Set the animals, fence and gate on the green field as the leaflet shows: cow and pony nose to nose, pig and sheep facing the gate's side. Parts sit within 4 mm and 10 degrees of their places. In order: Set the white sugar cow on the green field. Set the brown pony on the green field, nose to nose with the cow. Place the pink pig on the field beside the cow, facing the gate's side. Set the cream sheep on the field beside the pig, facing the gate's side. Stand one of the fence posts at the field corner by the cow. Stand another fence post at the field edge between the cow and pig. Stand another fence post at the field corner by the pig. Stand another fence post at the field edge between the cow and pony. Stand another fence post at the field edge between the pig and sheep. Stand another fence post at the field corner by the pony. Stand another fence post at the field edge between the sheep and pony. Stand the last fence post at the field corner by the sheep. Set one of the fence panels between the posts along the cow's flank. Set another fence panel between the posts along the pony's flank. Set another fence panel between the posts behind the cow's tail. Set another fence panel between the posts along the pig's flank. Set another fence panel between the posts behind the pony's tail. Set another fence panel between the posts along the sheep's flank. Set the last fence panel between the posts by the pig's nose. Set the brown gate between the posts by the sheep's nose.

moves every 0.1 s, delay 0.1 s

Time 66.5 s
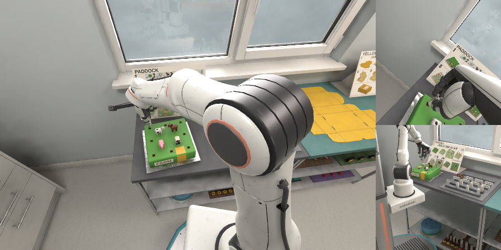C549 R449646384500600500474500597012t520549676i533580678m509584678r486561580l468560573e521537280

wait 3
R501500499501496500500
R501501498502491500500
R501500498503490501500
R501500498503490501500t499507498m500494497l501500500
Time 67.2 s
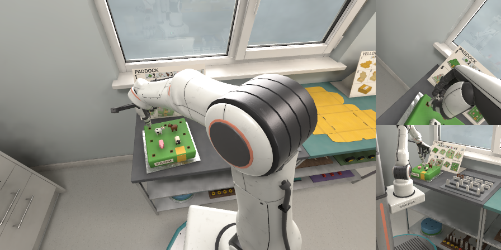C549 R449647383500600502465498593012t520549676i533580678m509584678r486561580l468560573e522536280

R501501498502490501500t499508498i501499500r499500499
R501501498502491501500
R501502498501495501500
R501504498m499493497r500501499
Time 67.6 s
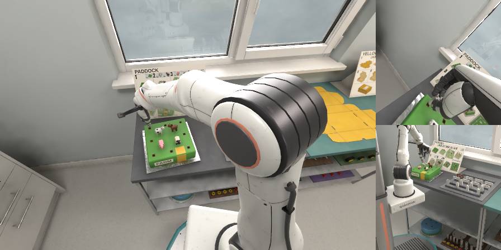C549 R449648383499600505453495588011t520550676i534580678m509585677r485561580l469560573e523536279

R501506499t499506498m499494497
R501506499t499505499i500501500m499495498
R501507499
R501508499
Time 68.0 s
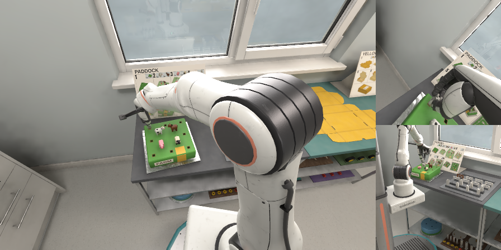C549 R449650383498600505453495588012t520549676i534580678m509585677r486561579l469560572e523536280

R501507499t499503499i499498500m500496499r500500501l501499501
R501504499t500502499i499499500m500497499r500499502l501499502
R501501500r500498503l501499503
R501500500t500504499i500499499m500496498l501499502
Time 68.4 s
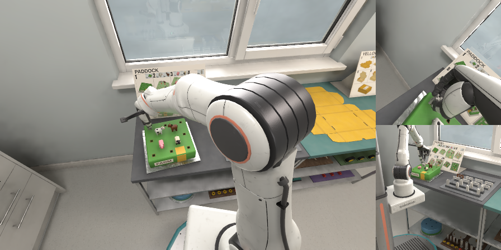C549 R449653383498600504453495588012t520549676i533580678m509585678r486560581l469559574e522537281

Rt500506499r500500501
Rr500501499l500500499
Rr500501498
Rm500495498l500501498
Rt500504499m500496499
Rt500501500m500499500r500500501l501500500
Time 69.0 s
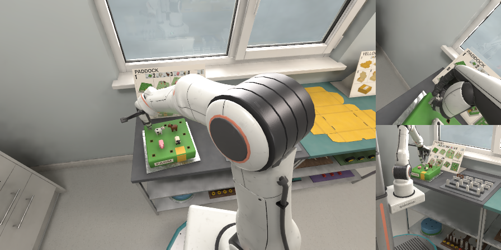C549 R449654383498600505453495588011t521549677i534580677m509585677r486560581l469559573e522537282

R501498499t500499500i500501500m500501500l500499501
R501497499t500499500i500502500m500501500
R500495499t500498500i500503500m500502500
R500487499t500497500i500503500m500502500
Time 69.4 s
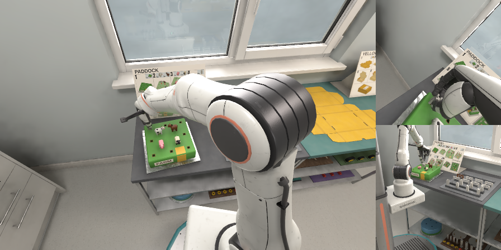C549 R449653383498600504453495588014t521548677i534581677m509586678r486560582l468558574e522537281

R503477499t500494500i500508501m500506500r500499502l501500502
R512469497t500490500i500513501m500511500r500499503
R523467495t501486500i500516501m500514500l502497505
R538479491500501500500i500512500m500509500r500499503l501497505
